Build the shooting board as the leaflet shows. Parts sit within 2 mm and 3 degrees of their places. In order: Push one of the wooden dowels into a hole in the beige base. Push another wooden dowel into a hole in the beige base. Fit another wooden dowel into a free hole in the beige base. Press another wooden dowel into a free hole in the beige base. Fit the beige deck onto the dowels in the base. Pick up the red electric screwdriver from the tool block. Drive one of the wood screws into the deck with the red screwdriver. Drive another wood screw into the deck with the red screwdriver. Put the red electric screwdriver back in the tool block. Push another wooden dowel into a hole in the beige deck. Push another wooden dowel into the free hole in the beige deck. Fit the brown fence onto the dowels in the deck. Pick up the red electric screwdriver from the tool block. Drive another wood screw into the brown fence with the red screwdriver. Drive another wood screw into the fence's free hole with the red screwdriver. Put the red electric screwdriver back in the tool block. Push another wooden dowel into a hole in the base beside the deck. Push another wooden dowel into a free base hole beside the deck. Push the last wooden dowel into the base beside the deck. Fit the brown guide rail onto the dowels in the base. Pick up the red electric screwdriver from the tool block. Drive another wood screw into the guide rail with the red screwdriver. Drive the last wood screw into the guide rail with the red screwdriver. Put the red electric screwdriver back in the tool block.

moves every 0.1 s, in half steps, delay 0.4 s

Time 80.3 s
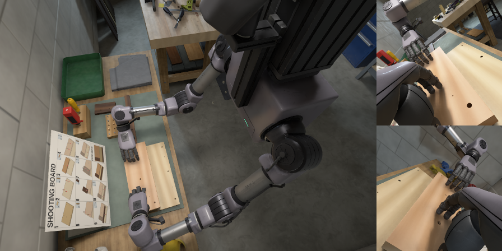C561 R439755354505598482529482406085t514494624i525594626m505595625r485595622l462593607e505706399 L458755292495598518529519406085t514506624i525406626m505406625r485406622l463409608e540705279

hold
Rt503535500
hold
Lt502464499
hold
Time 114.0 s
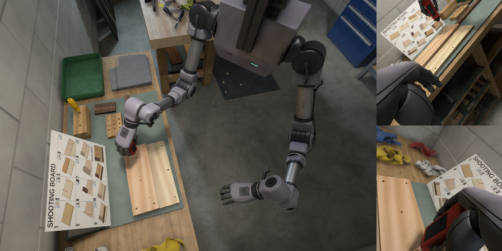C561 R442729347499600498450498414036t509522623i523571625m505574625r487574622l468567610e506710425 L560737298500600500600500491088t515505624i525402626m505402625r485401622l462406607e634705352

hold
hold
hold
hold
Rr500494499
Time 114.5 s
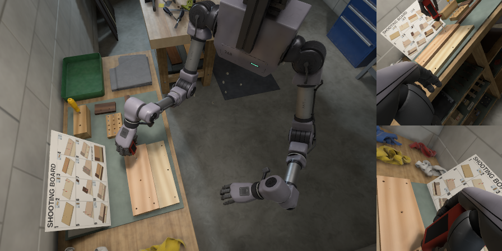C561 R442729347499600497450497414035t506522623i523570625m505574625r487575622l468567610e506710425 L560737298500600500600500491088t515505624i525402626m505402625r485401622l462406607e634705352

hold
hold
hold
hold
hold
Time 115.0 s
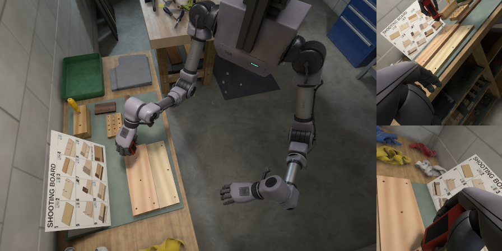C561 R442729347499600497450497414035t506522623i522569625m505574625r487575622l468567610e506710425 L560737298500600500600500491088t515505624i525402626m505402625r485401622l462406607e634705352

hold
hold
hold
R504526511
R503518508
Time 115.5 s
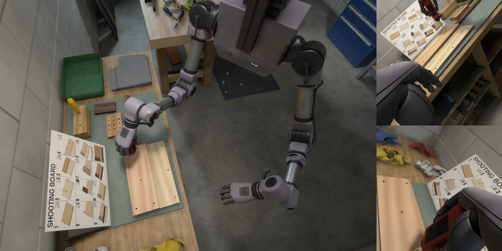C561 R442729347499600497450497414035t505521623i522569625m505574625r487575622l468567610e506710425 L561737298500600500600500491088t515505624i525402626m505402625r485401622l462406607e634705352

R500512504
R499506502
R497500501
R498494499503502499500
R500484500
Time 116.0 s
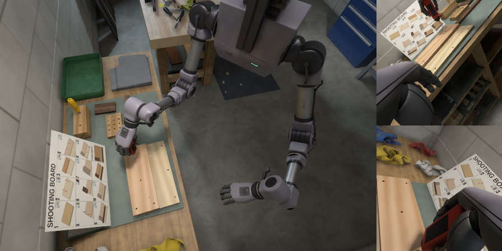C561 R442729348499600498450498414035t506522623i523570625m505574625r487575622l468567610e505710425 L561737299500600500600500491088t515505624i525402626m505402625r485401622l462406607e634705352

R499466502
R495452507t508536488
R474458526
R453472549t506536488
R437490569
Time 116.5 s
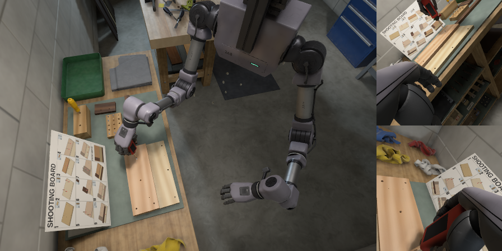C561 R442727348500600499449499414036t509521623i523570625m505573626r487574622l468567610e504709423 L561737299500600500600500490088t515505624i525402626m505402625r485401622l462406607e634705352

R429500578
R426506579
R426508579t506536488
R430506576
R432506575
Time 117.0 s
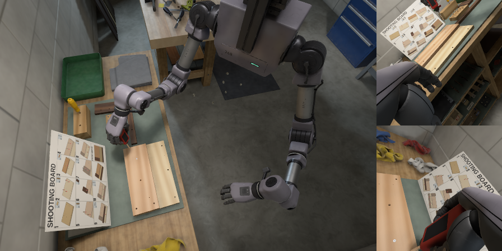C561 R431719359500600499448500414036t509521623i523570625m505573626r487574622l468567610e493709431 L561737299500600500600500490088t515505624i525402626m505402625r485401622l462406607e634704352

R441504566
R454504552
R468502534t505536488
R477500523
R488500512
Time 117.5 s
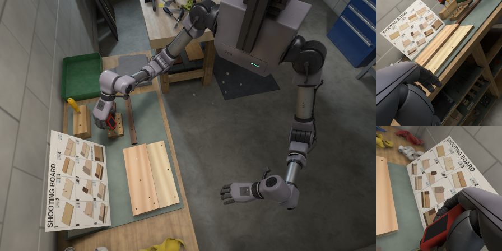C561 R413722380500600500449500414036t508521623i523570625m505573626r487574622l468567610e473702458 L561737299500600501600500490088t515505624i525402626m505402625r485401622l462406607e634704352

hold
hold
hold
R503506497500500504500
R508514497499500508500
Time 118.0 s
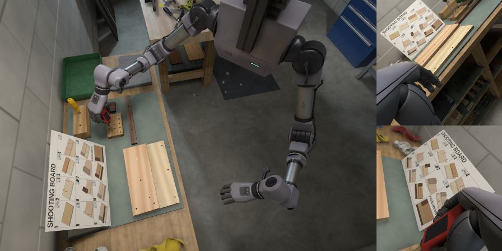C561 R406722387500600499448500414035t506521623i523570625m505573626r487575622l468567610e467696469 L561737299500600500600500491088t515505624i525402626m505402625r485401622l462406607e634705352

R510520498
R505520498
R501514498499500502500
R498508499
R500504500
R502504501
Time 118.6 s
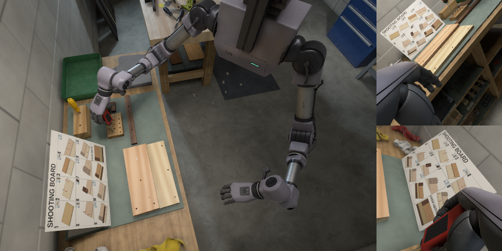C561 R407725387497600499449497414035t506521623i523570625m505573626r487575622l468567610e470698470 L561737299500600500600500490088t515505624i525402626m505402625r485401622l462406607e634705352

R504508502
R504510502
R504508502
R503508503
hold
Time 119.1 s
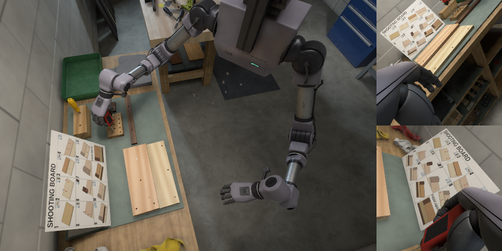C561 R407728387496600498449497414035t506521623i523570625m505573626r487575622l468567610e471700470 L561737299500600500600500490088t515505624i525402626m505402625r485401622l462406607e634705352

hold
hold
hold
hold
R500502500
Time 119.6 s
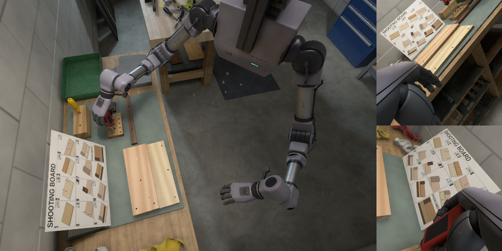C561 R408728387496600498449496414035t506521623i523570625m505573626r487575622l468567610e472700470 L561737299500600500600500491088t515505624i525402626m505402625r485401622l462406607e634705352

R498494499
R498476499
R499454497
R506436485500498500500
R517434470500496500500
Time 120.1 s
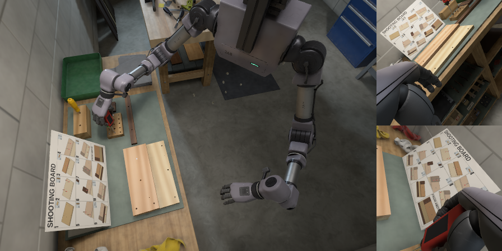C561 R408728387496600498449496414035t506521623i523570625m505573626r487575622l468567610e472700470 L561737299500600500600500490088t515505624i525402626m505402625r485401622l462406607e634705352

R532452451500484500500
R543472436500474500500
R551482422500470500500
R555484413500468500500
R558488412500470500500
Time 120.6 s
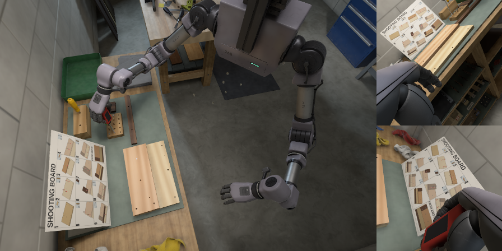C561 R410717384496600498450497414035t506521623i523570625m505573626r487575622l468567610e468698467 L561737299500600500600500491088t515505624i525402626m505402625r485401622l462406607e634705352

R557490414500470500500
R557496414500470500500
R557500414500470500500
R558506412500470500500t506535488i499482494
R558510412500470500500
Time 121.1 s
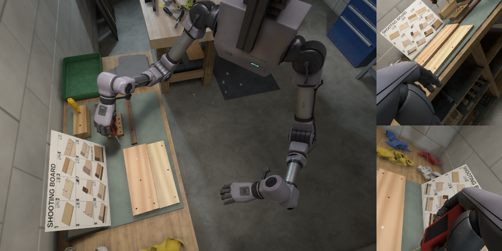C561 R423712363497600497474497403035t506521623i523570625m505573626r487575622l468567610e476702442 L561737299500600500600500491088t515505624i525402626m505402625r485401622l462406607e634705352

R557512414500472500500
R555514419500472500500
R547512431500476500500
R537508444497482501500
R526504459497488501500
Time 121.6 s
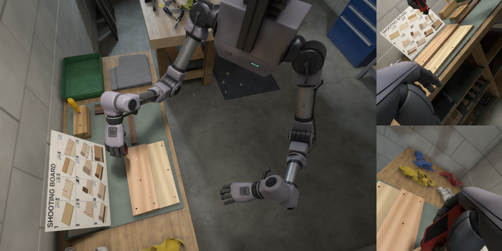C561 R439713339498600497503497400035t506521623i523570625m505573626r487575622l468567610e487699417 L561737299500600500600500490088t515505624i525402626m505402625r485401622l462406607e634705352

R516502474500492500500
R507502488
hold
R500498500
hold
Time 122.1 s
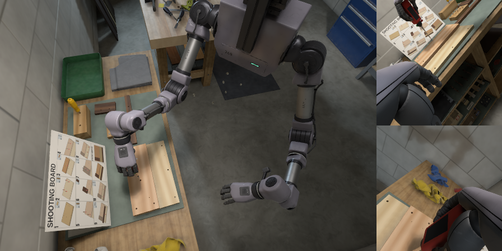C561 R451716322498600496522497403035t506521623i523570625m505573626r487575622l468567610e494693404 L561737299500600500600500490088t515505624i525402626m505402625r485401622l462406607e634705352

hold
hold
R500506500
R499512502498498499500
R499514502
R498510499
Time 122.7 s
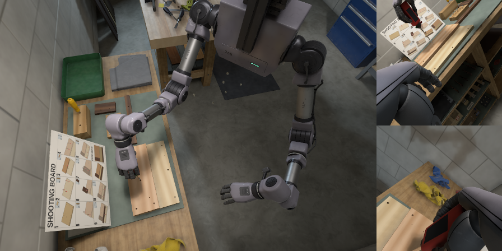C561 R452717320498600497524497403035t506521623i523570625m505573626r487575622l468567610e494692402 L561737299500600500600500491088t515505624i525402626m505402625r485401622l462406607e634705352

R499510497
R500508500
R499508502
R500506500
R500504500
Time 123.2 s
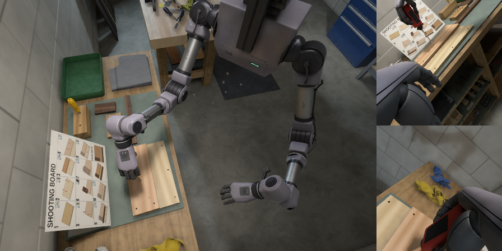C561 R452720320499600496525496403035t506521623i523570625m505573626r487575622l468567610e494693403 L561737299500600500600500491088t515505624i525402626m505402625r485401622l462406607e634705352

hold
hold
hold
hold
hold
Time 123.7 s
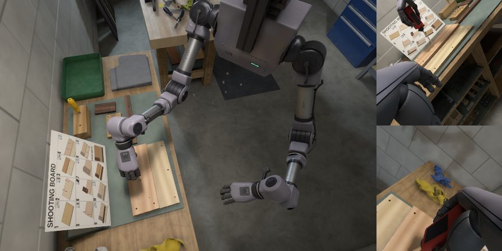C561 R452722321499600496525496403035t506521623i523570625m505573626r487575622l468567610e494693404 L561737299500600500600500491088t515505624i525402626m505402625r485401622l462406607e634705352

R498504499
R498510499
R500514500
R502516501
R503518503
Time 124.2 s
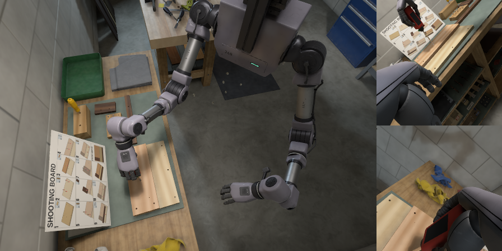C561 R452722321499600496525496403035t506521623i523570625m505573626r487575622l468567610e494694404 L561737299500600500600500490088t515505624i525402626m505402625r485401622l462406607e634705352

R504518506
R505520509
R505524509
R505526509
R505526509503502499500
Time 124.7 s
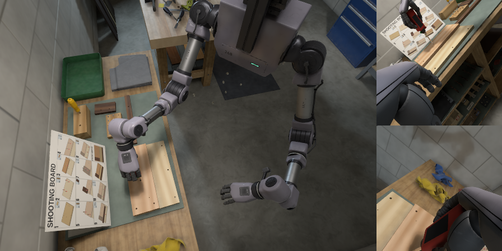C561 R452726321499600496525496403035t505521623i523570625m505573626r487575622l468567610e495694405 L561737299500600500600500490088t515505624i525402626m505402625r485401622l462406607e634704352

Rt513536488
R504526506
R504526506
hold
R506526507
